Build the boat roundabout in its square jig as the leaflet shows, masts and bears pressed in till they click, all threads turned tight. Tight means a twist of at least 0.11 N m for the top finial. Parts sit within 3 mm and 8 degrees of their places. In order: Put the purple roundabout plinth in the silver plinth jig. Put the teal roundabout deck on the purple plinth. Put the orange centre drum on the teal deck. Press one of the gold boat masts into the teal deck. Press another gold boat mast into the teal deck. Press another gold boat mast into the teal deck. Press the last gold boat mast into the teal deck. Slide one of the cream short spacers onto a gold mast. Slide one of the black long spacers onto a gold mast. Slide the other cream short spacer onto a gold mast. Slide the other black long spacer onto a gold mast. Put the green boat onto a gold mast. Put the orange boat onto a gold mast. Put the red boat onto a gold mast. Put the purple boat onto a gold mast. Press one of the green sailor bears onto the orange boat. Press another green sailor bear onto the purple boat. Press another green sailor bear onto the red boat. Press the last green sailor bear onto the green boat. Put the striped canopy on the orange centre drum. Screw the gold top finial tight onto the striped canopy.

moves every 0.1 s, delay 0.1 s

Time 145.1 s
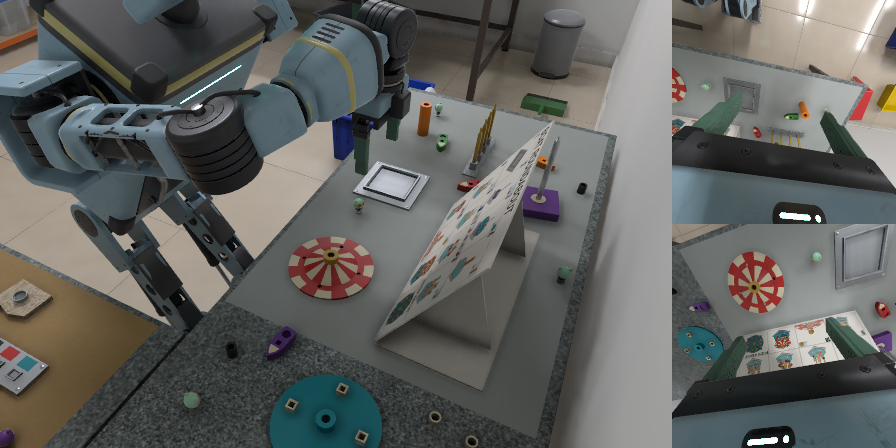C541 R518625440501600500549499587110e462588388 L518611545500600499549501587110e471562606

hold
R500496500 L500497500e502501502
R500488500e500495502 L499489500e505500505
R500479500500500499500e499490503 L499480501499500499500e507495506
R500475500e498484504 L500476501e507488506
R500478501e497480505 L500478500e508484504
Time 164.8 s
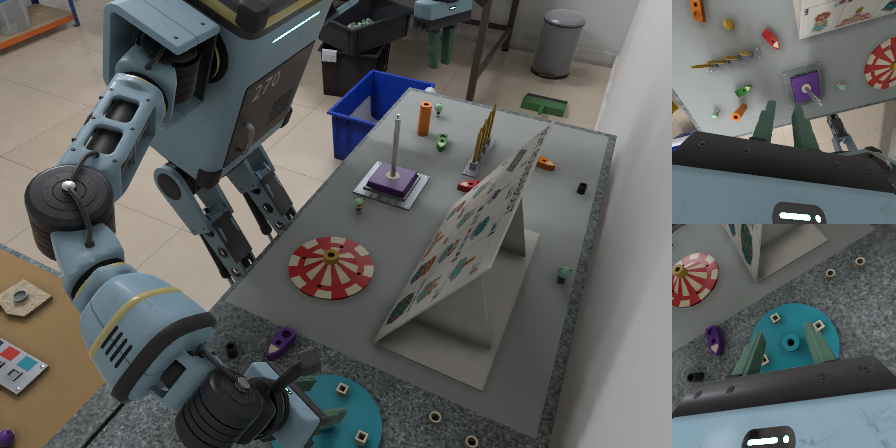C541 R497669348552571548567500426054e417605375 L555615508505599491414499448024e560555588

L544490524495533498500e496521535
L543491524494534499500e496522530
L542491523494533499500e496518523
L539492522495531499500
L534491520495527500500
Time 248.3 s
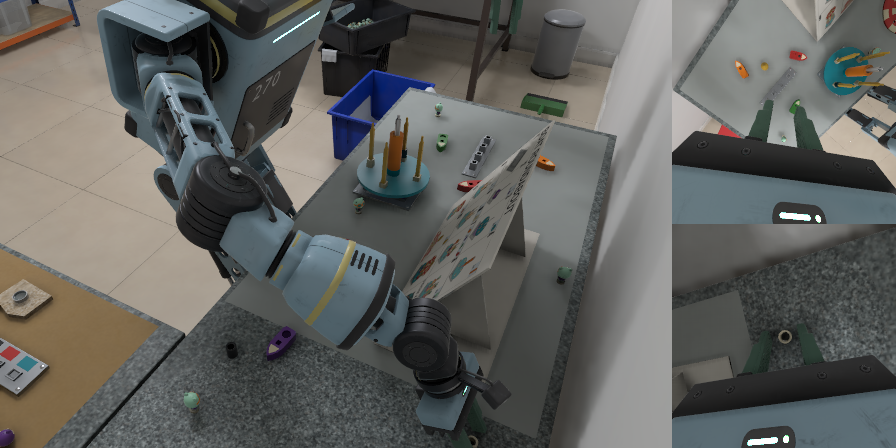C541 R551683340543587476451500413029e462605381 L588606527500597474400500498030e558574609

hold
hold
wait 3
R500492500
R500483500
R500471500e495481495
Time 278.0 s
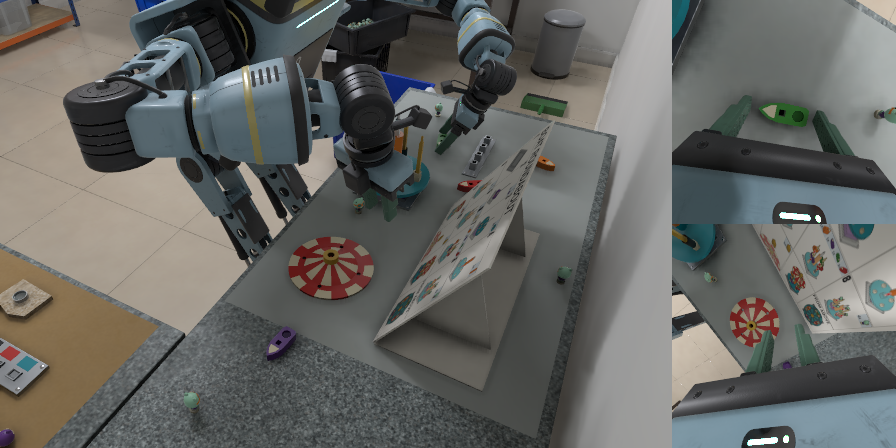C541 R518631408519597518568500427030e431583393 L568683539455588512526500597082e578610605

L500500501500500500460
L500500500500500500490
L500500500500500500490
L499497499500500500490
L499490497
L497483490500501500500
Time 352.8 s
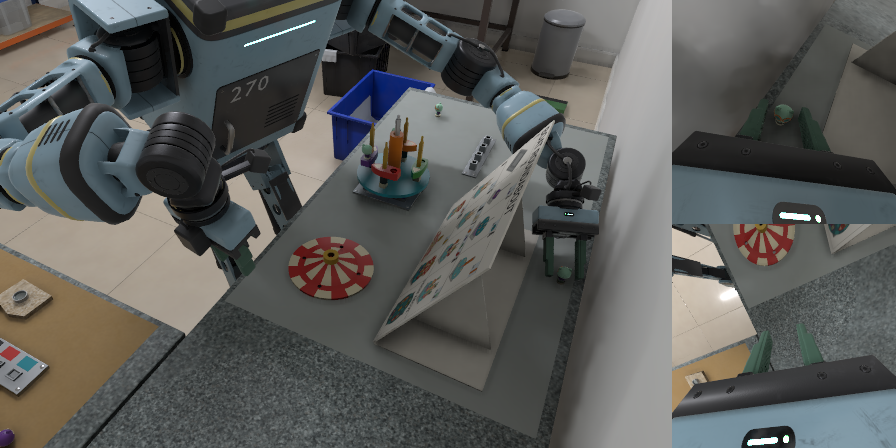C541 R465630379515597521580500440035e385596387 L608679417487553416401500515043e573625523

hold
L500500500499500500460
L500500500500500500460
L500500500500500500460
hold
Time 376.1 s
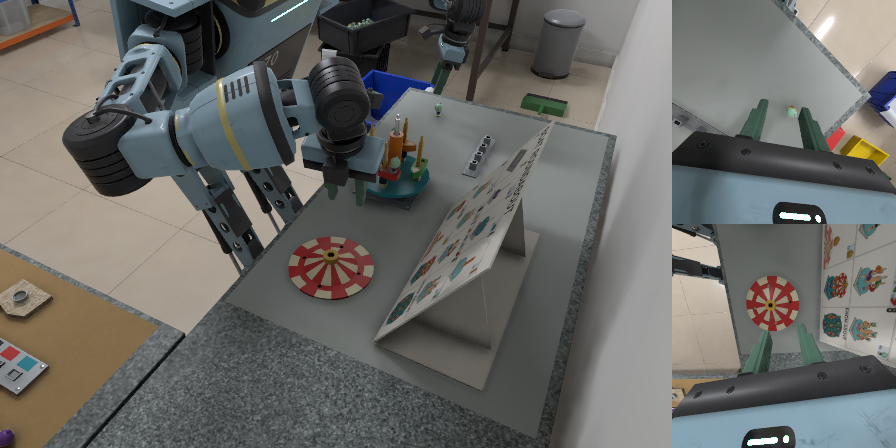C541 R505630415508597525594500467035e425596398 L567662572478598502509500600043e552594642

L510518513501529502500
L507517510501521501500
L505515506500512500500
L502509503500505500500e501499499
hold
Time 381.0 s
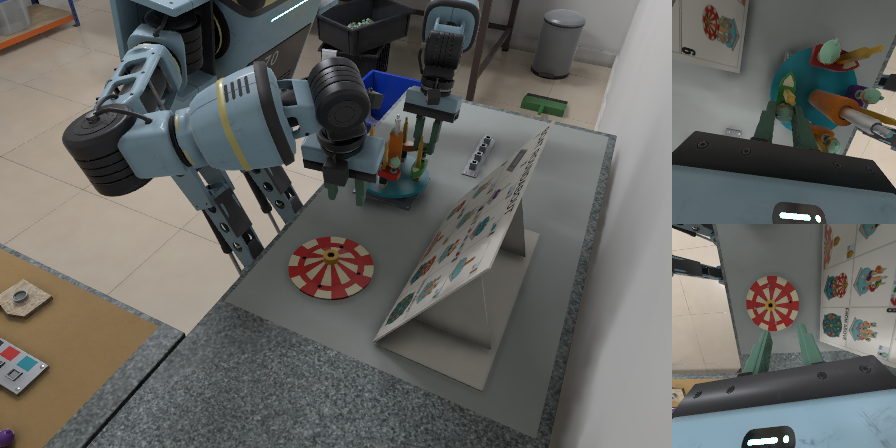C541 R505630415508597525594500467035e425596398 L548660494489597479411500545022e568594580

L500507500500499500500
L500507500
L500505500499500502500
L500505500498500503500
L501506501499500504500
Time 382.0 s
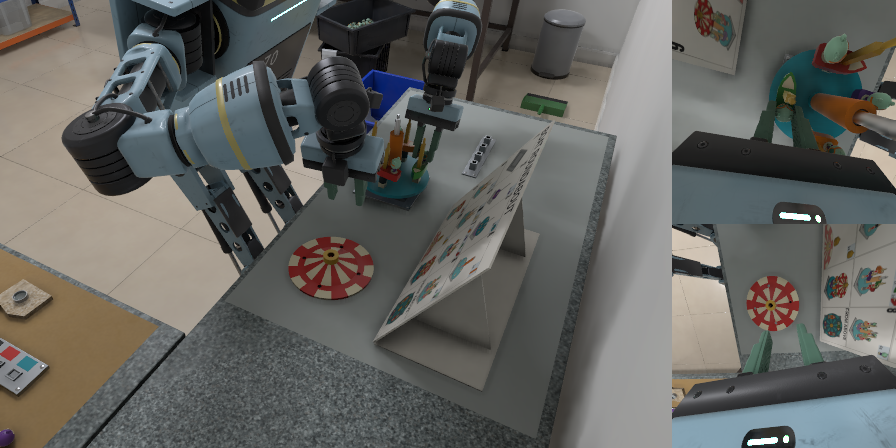C541 R505630415508597524594500467035e425596398 L548665494483595474410496544022e568598583

L498519501501500501500
hold
hold
L496514501
L496507501504500498500
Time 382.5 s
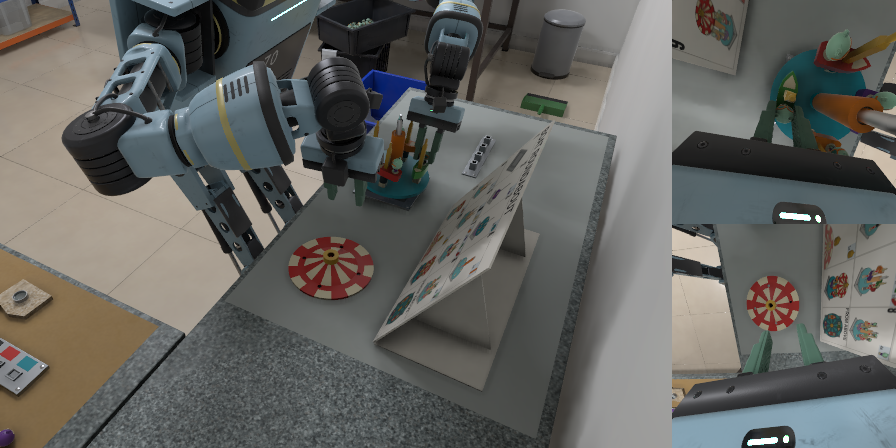C541 R505630415508597525594500467035e425596398 L549666494482594472410496544023e568600584

L496498500505500496500
L496493500504500495500
L498489500503498496500
L499491501
L500495501500498499500
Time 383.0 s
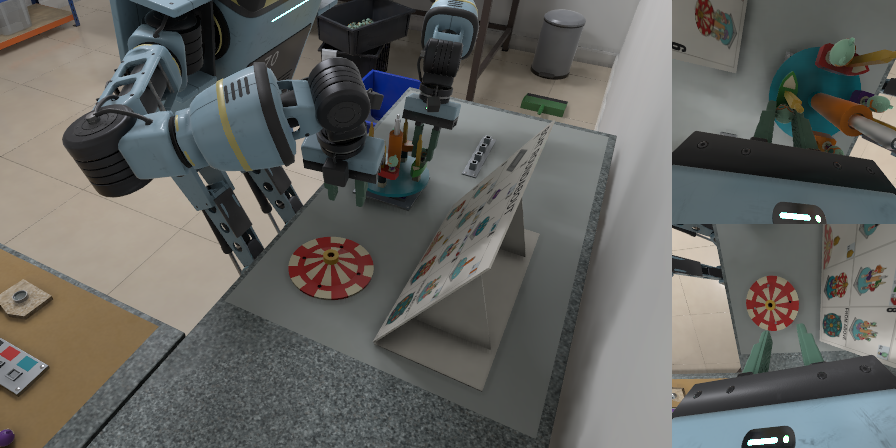C541 R505630415508597525594500467035e425596398 L547663494489597478410499543022e568596580

hold
hold
hold
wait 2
L500503500
R500501500500499500500 L500506500
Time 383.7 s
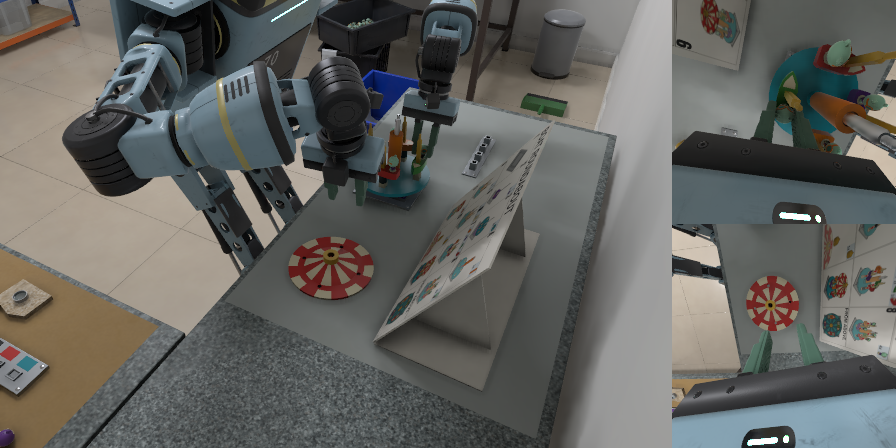C541 R505630415508597525594500467035e425596398 L547662494490597478409500541022e568595581

R499506502499496500500 L500506500
R497513505498491501500 L499503500500500500513
R496519507497483501500
R495523508497476500518 L500500501
R495526509496471500500 L501494501
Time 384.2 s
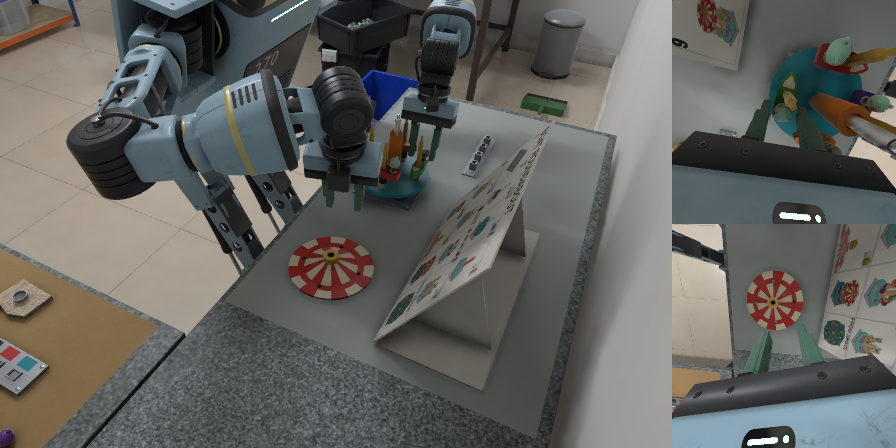C541 R503636417503597522599500485035e426597398 L547664494490597478409500541035e568596581

R494529509495468500500 L502487503
R494530510494467499500 L507481511500499500500e502486513
R495530510495467498500 L513478520
R495529510495467498500 L518474528500498501500
R496529510495467497500e501506501 L521470532500498501500
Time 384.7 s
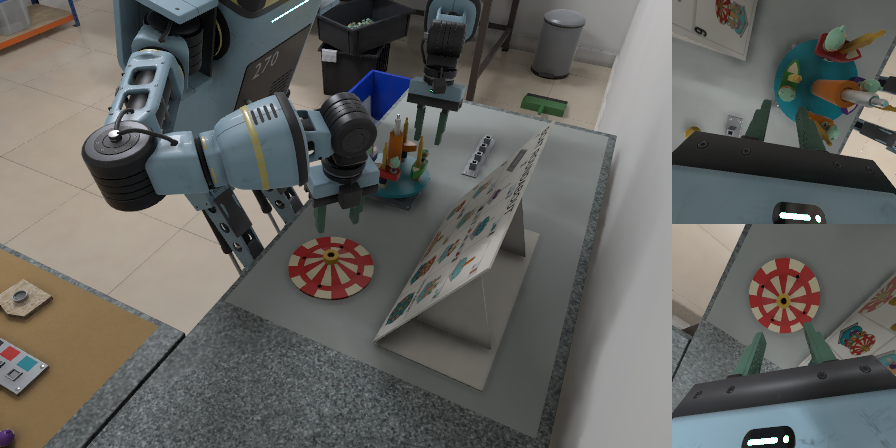C541 R501652422494599511590500544053e429603398 L551655500491597478408500540035e568591586

R496530510496467496500e499505501 L523468533500498500500
R496529510497468496500 L522468533500498500500
R496527509497471496500 L522469533500497500500
R498523509498474496500 L522468533500497500500
R498519507499481497500 L522468534500498500500
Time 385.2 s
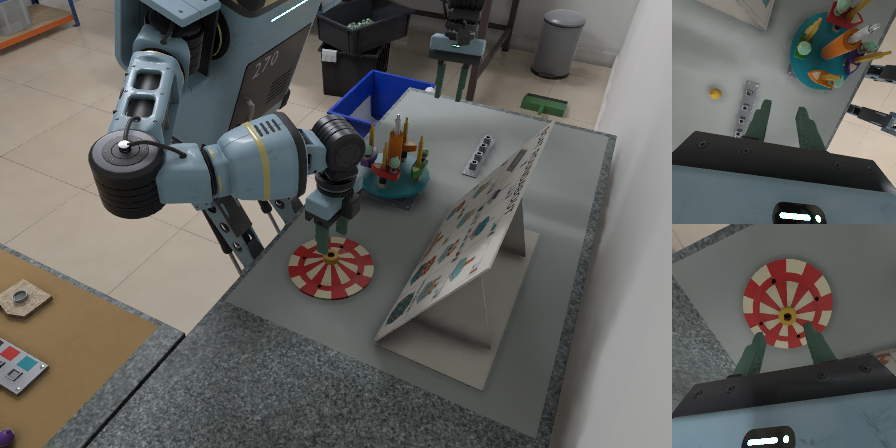C541 R499667428498600501551500586053e428607399 L563638518491597476407500536035e567584607

R498514505499489498500 L522468534500498501500
R499508503500495499500 L523468533500497501500e490490527
L522469533501497500500e489488526
R500500500500500500500 L522468533501497500500
L522469533500498500500
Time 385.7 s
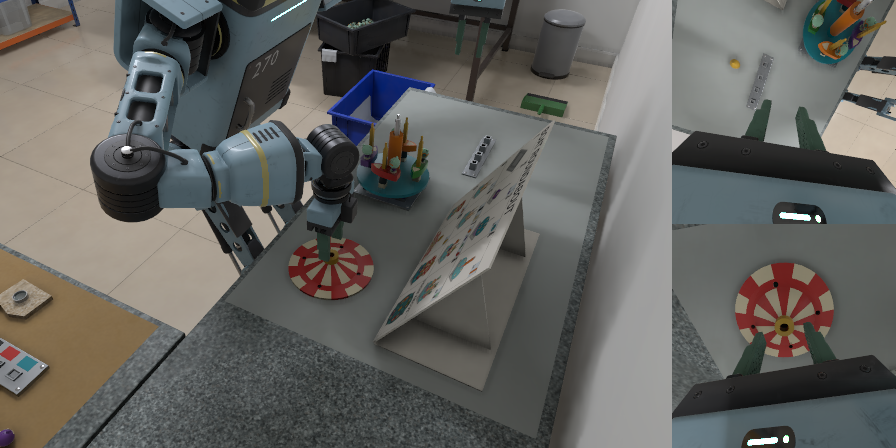C541 R498672429500600500537500593053e427609399 L575620536492597476405500531035e562579623

R500500500 L521471531500498500500
L518475527500498500500
L513481519
L509488513
L504494506
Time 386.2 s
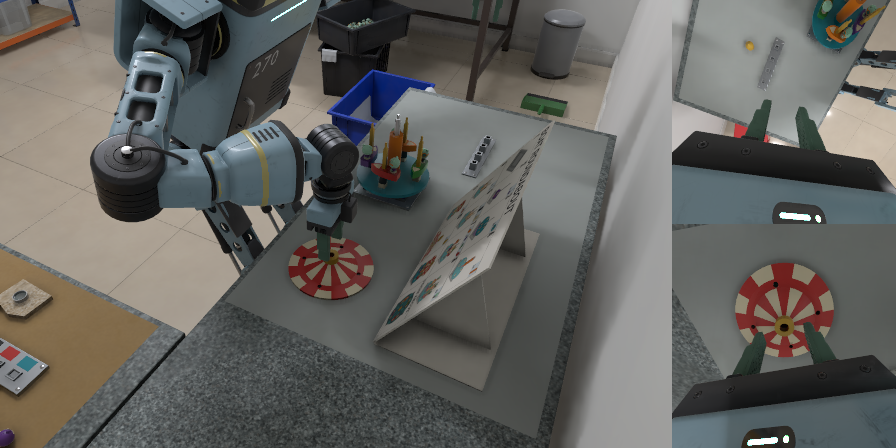C541 R498672429500600500537500593053e427609399 L584607550493596475404500529035e557577631

hold
L500500500
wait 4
R499500500
hold
hold
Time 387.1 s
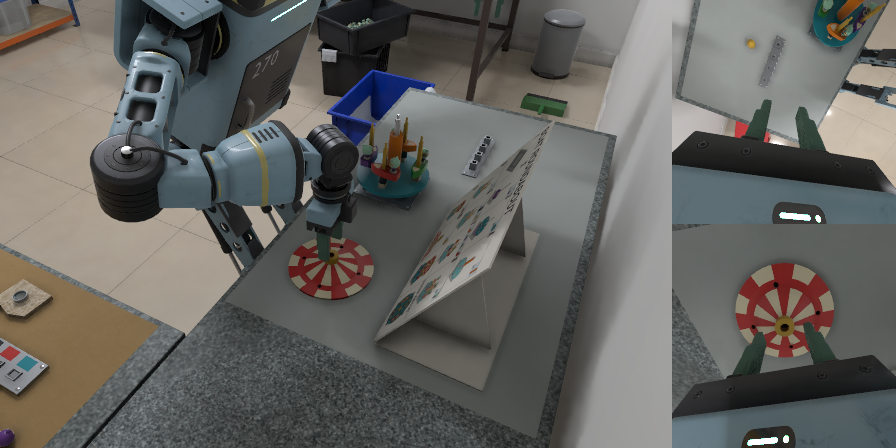C541 R498672429500600500537500593053e427609399 L585606551493597475404500529035e557576632

hold
R500508500500500499500
R500516500
R500518500
R501514500
R500508500
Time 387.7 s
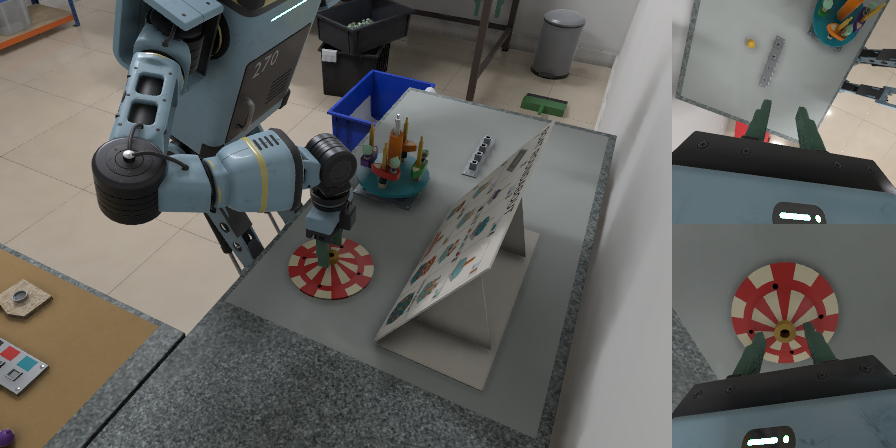C541 R498677429501600500537500593053e427611399 L585606551493597475404500529035e557576632

R500503500
hold
R500500500500500500460
R500500500500500500460
R500500500500500500460
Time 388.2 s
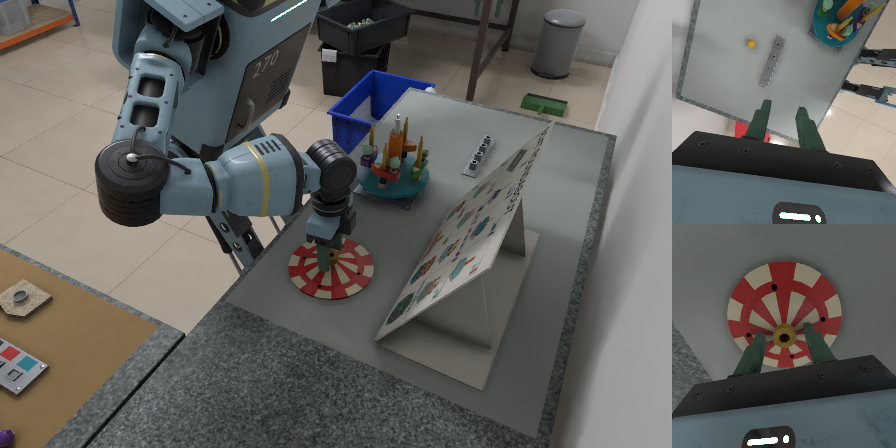C541 R498679430501600500537500593045e427611400 L585606551493597475404500529035e557576632

R500500500500500500469
R500498500
R500492500
R501484501
R502473504
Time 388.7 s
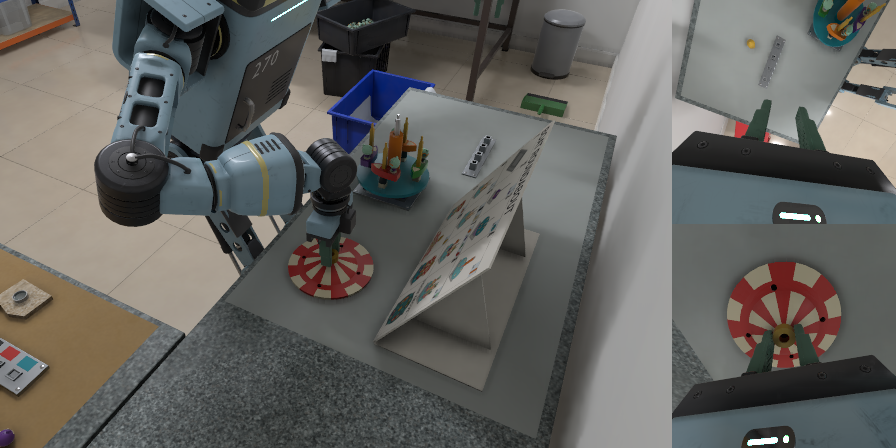C541 R498678430501600500537500593029e427611400 L585606551493597475404500529035e557576632

R505464508
R509460516499501500500
R514459525500502500500
R518461531500502500500e535490502
R519464534500502501500e541489504
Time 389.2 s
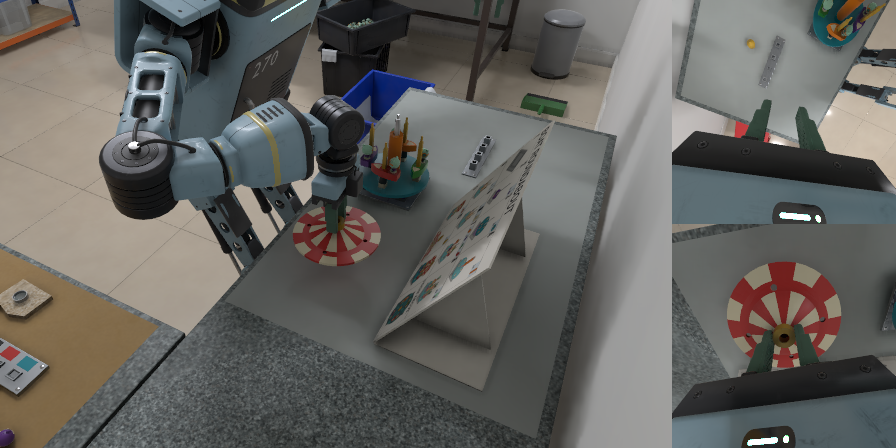C541 R502660436501600500539500592029e434607399 L585606551493597475404500529035e557576632

R520467536
R521470538500502500500
R522471539
R522472540500502500500e546481517
R523472540e544473519
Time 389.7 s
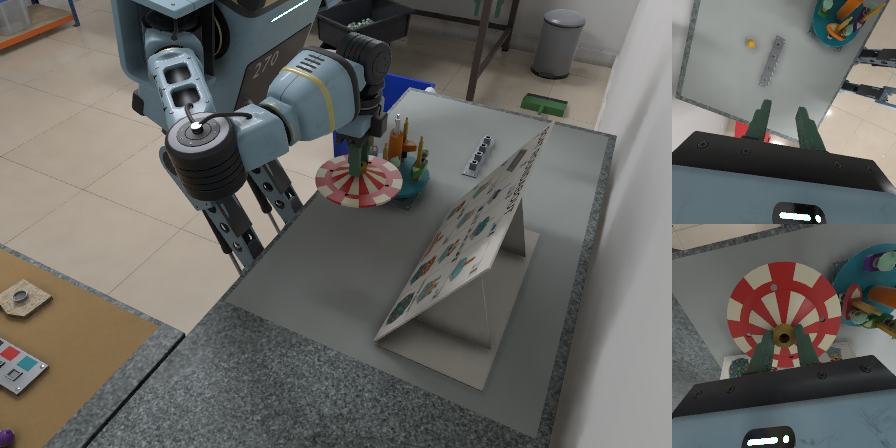C541 R512642456501600499542500591029e457602404 L585606551493597475404500529035e557577631

R522472540501502500500e541472523
R522472539e537469525
R522472539500502500500e535468528
R523476541500502500500
R523481542
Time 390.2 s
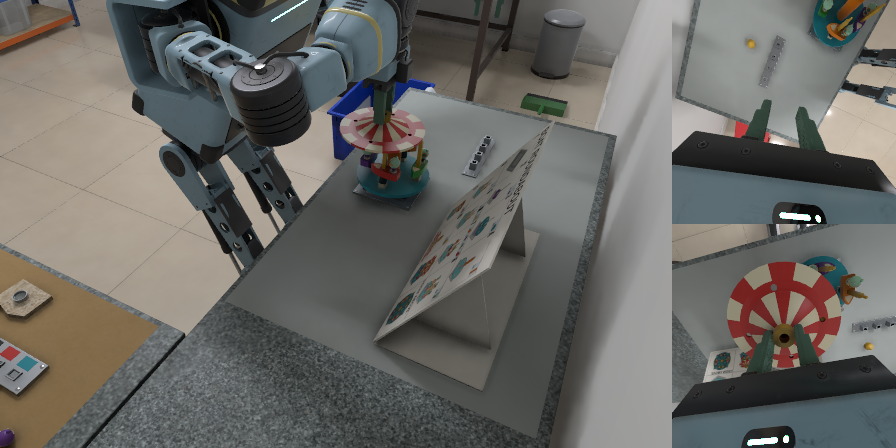C541 R524627478500600500545500589029e479586417 L585606551493597475404500529035e557577631

R521496538500501500500
R517509531
R510516519
R504516507501501499500
R501510501
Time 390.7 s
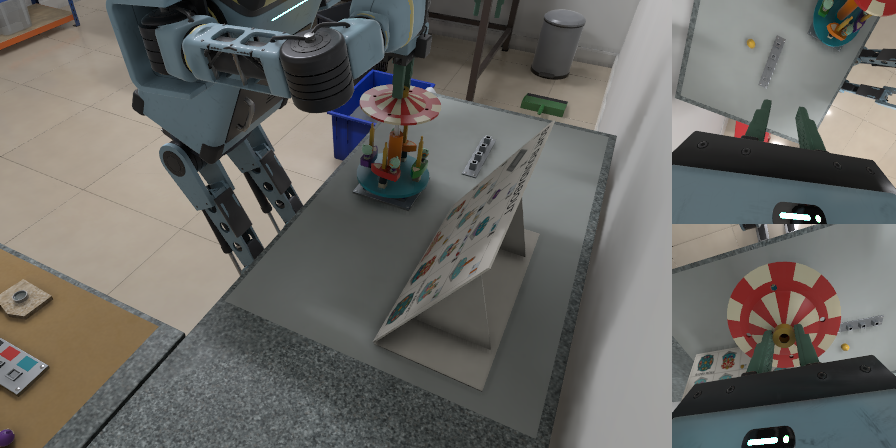C541 R534626496499600499546501589029e493584432 L585606551493597475404500529035e557576632

hold
R500500500
hold
hold
hold
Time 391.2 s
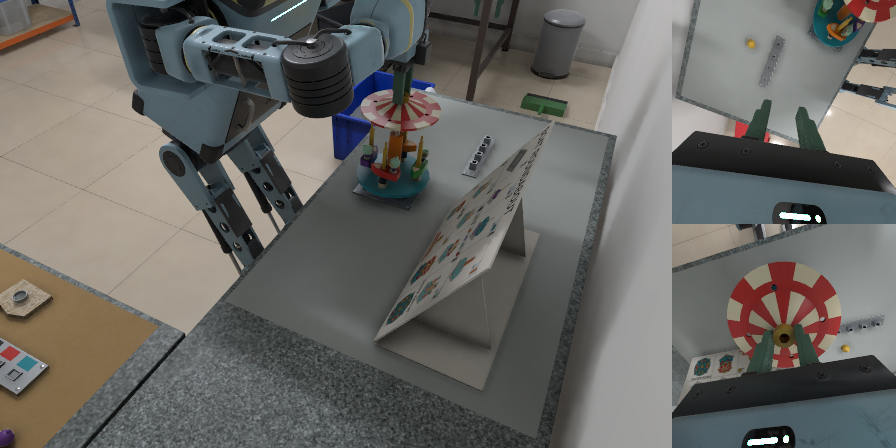C541 R534629496500600500547500588029e493586432 L585606551493597475404500529035e557576632

R498504500500499501500
R497508501
R498510501
R499510501
R499510500
R500510500
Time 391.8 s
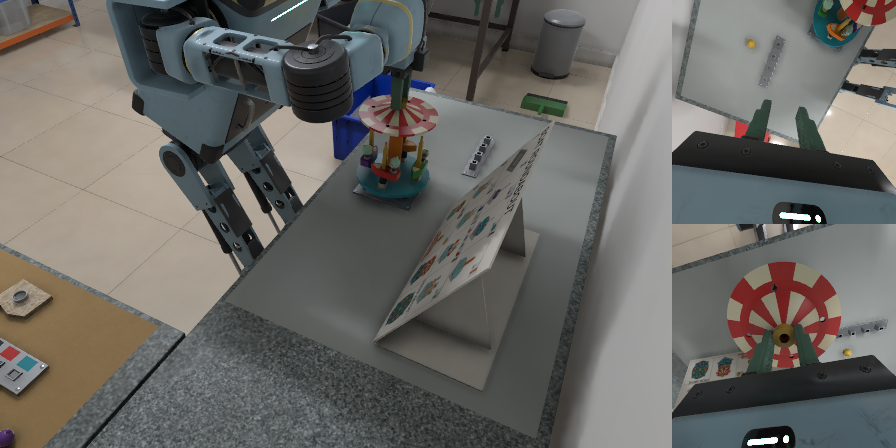C541 R533633496499600500546500589029e493588431 L585606551493597475404500529035e557576632

R500510500
R500510500
R500509499
R500507500
R499508500
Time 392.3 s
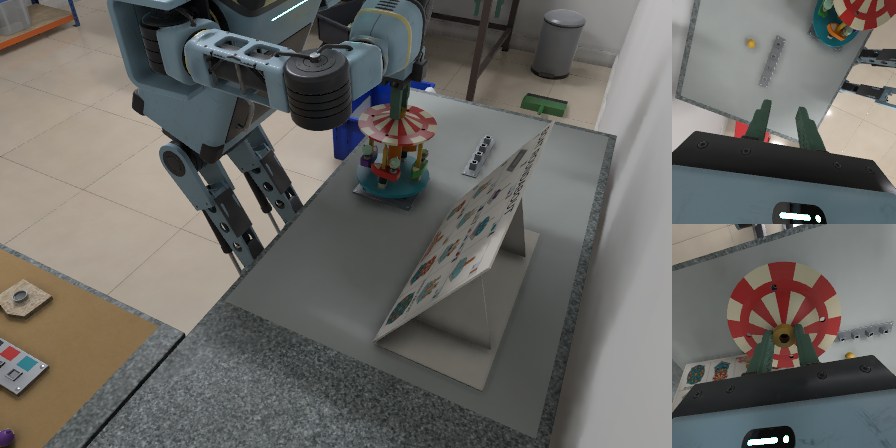C541 R533638496499600500546500589029e493591431 L585606551493597475404500529035e557576632

R499510500
R500511499
R500510499
R500506500
hold
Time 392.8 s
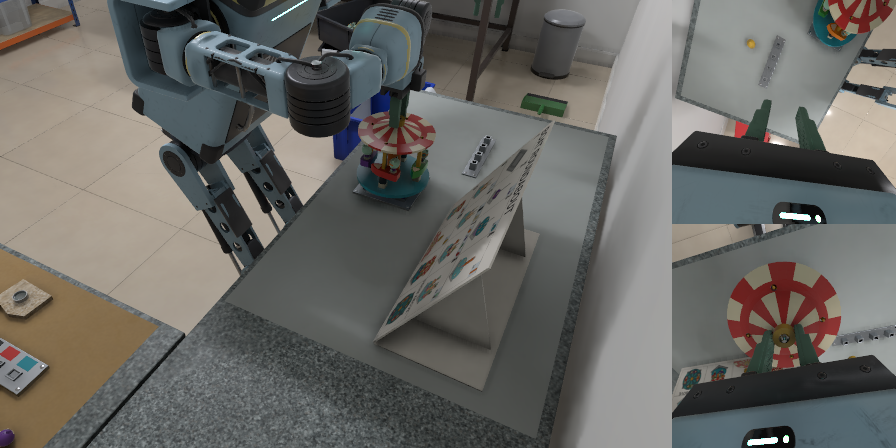C541 R533643496499600500546500589029e493594431 L585606551493597475404500529035e557576632

hold
hold
R499500499500500500513 L500501499500499500500
L502506495501497500500
R500499500 L505513490501493500500
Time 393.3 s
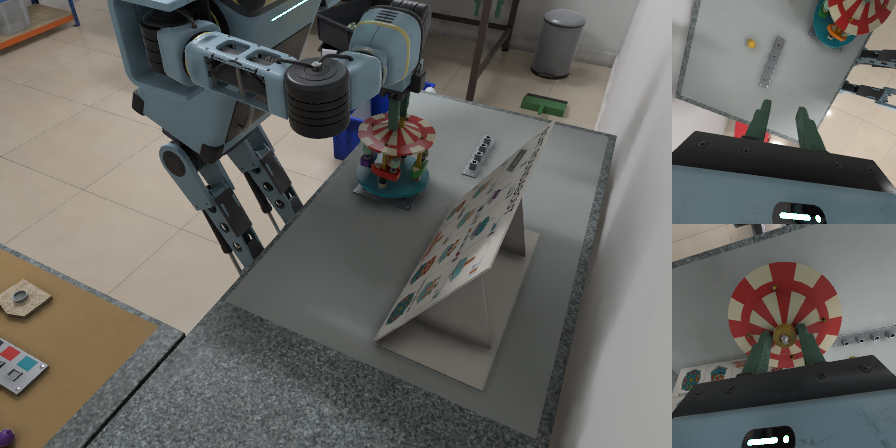C541 R533644496500600500546500589042e493594431 L585607551493597475404500527035e557576632

R501492500 L510522484502484500500
R500484498 L513529480503476499515e508501485
R496476489500503501500 L515535476504469499500e510499479
R491472476501507502500e485484482 L515537473505465500500
R486475463502515502500e475486473 L515539471505464501500
